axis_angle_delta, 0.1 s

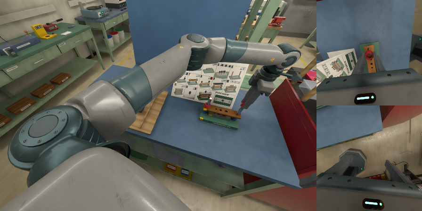R 439 -284 233, 0 0 -100, 0 -100 0, 128. L 737 1 163, 0 0 -100, -92 -38 0, 30. Base. Head 42 48. Camera 115 51 636, 49 45 -75, 67 -74 0

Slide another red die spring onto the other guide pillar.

right position: 0.0 0.0 0.0; rotation: -0.96 0.30 -0.01 0.1
left position: 0.0 0.0 -3.3; gripper: 0.0
